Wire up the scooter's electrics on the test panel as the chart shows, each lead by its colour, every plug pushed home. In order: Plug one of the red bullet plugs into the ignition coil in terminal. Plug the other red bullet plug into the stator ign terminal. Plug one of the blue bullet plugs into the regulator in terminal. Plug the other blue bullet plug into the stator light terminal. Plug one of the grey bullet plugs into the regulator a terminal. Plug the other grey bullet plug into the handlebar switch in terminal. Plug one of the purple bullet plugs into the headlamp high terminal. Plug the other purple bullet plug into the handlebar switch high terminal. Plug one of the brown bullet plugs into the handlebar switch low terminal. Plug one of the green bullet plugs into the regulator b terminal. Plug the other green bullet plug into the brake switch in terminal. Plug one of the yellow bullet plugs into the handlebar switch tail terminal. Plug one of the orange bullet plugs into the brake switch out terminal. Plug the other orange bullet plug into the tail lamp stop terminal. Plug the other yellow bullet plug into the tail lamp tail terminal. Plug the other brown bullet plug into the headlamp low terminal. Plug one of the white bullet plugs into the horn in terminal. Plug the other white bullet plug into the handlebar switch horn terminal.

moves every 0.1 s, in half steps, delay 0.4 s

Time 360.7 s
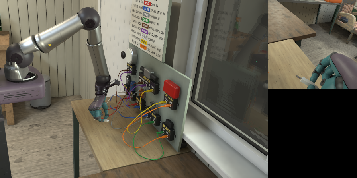C523 R474664536535590475453493412000t518534606i519555609m506544564r490542557l478541552e452541543

R540428596498448502500
R542430596498448502500
R541430598500448502500
R543432598500450502500
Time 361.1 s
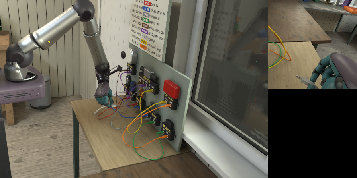C523 R482650555539591486484491402001t518534606i519555609m506545563r489543556l478541551e444532549

R545434598500450502500
R550440593498452502500
R559462578498454502500
R567488559500460502500
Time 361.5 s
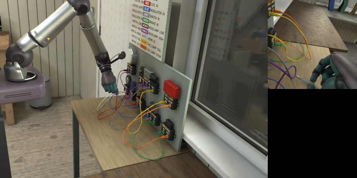C523 R488640570540592495510491401001t518534606i519554609m506545563r489543556l478541551e440527551

R562506538500472502500t501506497m500500499
R551510523t501507497i501493496
R531506511500494500500t501508496i501492495
Rt501505498i501495497r500501499
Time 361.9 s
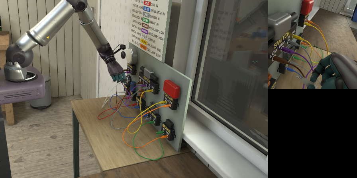C523 R497631585538592505536490407001t518534606i519554609m506545563r489543556l478541551e436524552

Rt501505497
hold
hold
hold
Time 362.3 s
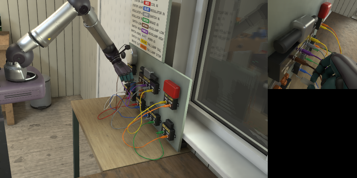C523 R505633590536593508545490411000t518534606i519554608m506545562r489543556l478541551e439528553

R506500499504504500500
R514502503504508500500
R519502504504508500500
R521502506
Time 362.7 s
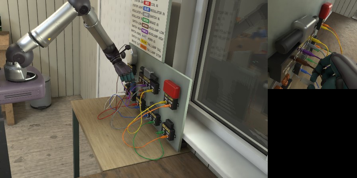C523 R505633590537593509545490411000t519534606i520554609m506545562r490543556l478541551e440528553

R517500504
R515498504
R510498503
R508498503
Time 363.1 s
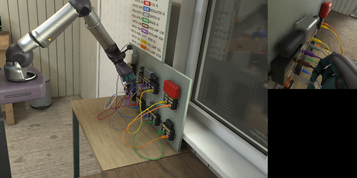C523 R507633591537592509542492410000t519534606i520554609m506545562r490543556l478541551e441529553

R506496501
R504494500
R502490500i500494496
R500488500
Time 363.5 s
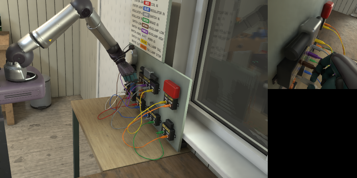C523 R510633592537592509541492409000t519534606i520554609m506545562r490543556l478541551e442531554

Rt502507497
R500494498t502508496i502492495
Rt502509496
Rt502510495i502490494
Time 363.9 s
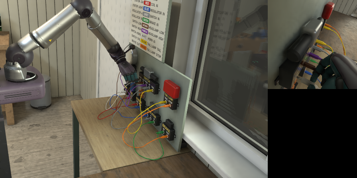C523 R510632592537592509542492409000t518534606i519555609m506545562r490543556l478541551e442531554

Rt502511494i502489492
hold
hold
hold
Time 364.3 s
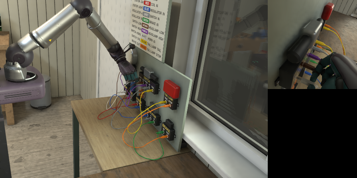C523 R510632592537592509541492409001t518534606i520555609m506545562r490543556l478541551e442531554

R500496500t503516491i503485489m500500501
Rt504520487i505481485
R504496502t504521487
R506496503t504522486i505479484
R509496505t504522487
R511496505
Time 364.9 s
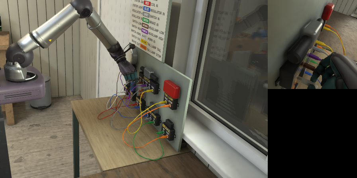C523 R511632592537592509542492409000t518535606i519555609m506545563r490543556l478541551e442531554

R511496505
R513496507
R515496506
R517496508
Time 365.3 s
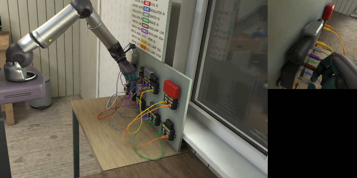C523 R511631593537592509541492409000t518536606i518555610m506545563r490543556l478541551e442531554

R519494510
R519494510
hold
Rt504520487m500500499
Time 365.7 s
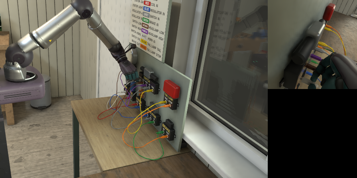C523 R512632593537593509541492409000t517536606i518555610m506545563r490543556l478541551e442532555

hold
hold
hold
R502498502t504518489i505479484
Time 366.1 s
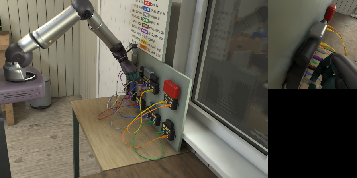C523 R513631594537593508541492409000t516536606i518555610m506545563r490543556l478541551e443533555

R496498496500500500500t503512493i503485490
R493498495t501504498i501494497
Rt500499500i500501500
Rt499497500i499503500
Rt499495500i499506500
Rt500492500i499509498m500499505r500498504l500500503
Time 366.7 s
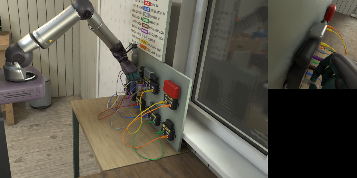C523 R513631594537592509541492409000t516536606i518556610m506545562r490543556l478541551e443533555

Rt502497500i500506498m500498507r500499503l500499503
Rt502500500m500499508r500498507l501498506
Rm500500506r500499504
R498500496i499501500m500500505r500500504l500500503
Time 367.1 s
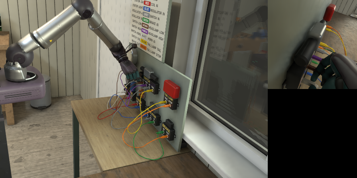C523 R513631594537593508541492409005t515532606i518560610m506545562r490543556l478541551e443532555

R498498496m500500503r500500502l500500502
R493492495r500500502
R487486493
R475476489r500499501l501500501
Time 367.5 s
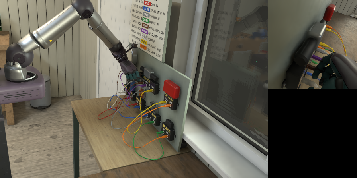C523 R513631594537593508541492409008t517530606i518563608m506543571r490541562l478539557e442532555

R458468486i500499500r500499501e480466478
R434462483502492500500
R412462483502484500500r500500501
R392462483502474498500
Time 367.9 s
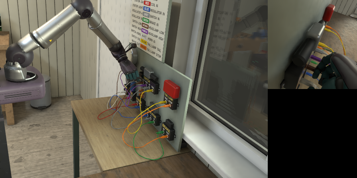C523 R512630593537593508541492409008t517531606i518564608m506543574r490541565l478539559e442531555

R378466487502468498500
R370466488502464498500
R366468488502464500500t499494500i499506500
R366468488502464500500t498482505i497517504
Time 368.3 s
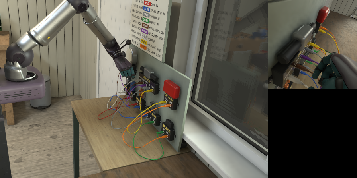C523 R503625591537592510544492410008t517531606i518564608m506543574r490540566l479539559e436524550

R368470490502464500500t496480511i498518509
R378472491502466500500t497485510
R392476491502470500500i500507505
R415480491502476500500
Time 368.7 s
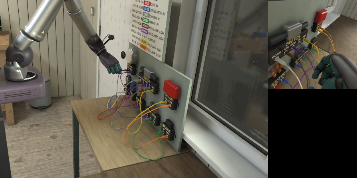C523 R482619589536592518560492421010t517529606i517565608m506543574r490540566l479539560e422511544

R435484493500482500500
R461490494500488500500t502500500
hold
hold
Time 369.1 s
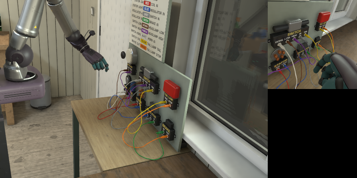C523 R462615588532591526575493434039t513509617i515584617m506543574r490540566l479539560e404502539

hold
hold
hold
hold
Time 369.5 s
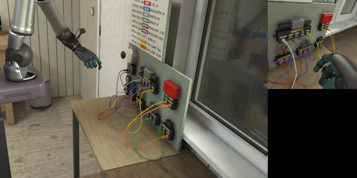C523 R453613587530591529580493440041t515509618i515585618m506543574r490540566l479539560e393500537

hold
hold
hold
hold
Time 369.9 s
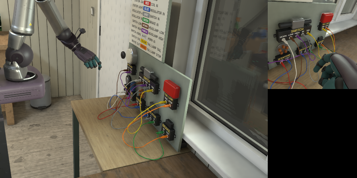C523 R453613587530591529580493440041t515509618i515585618m506543574r490540566l479539560e393500537

hold
hold
hold
hold
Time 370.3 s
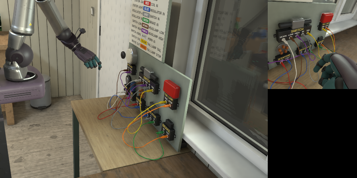C523 R453613587530591529580493440041t515509618i515585618m506543574r490540566l479539560e393500537

done
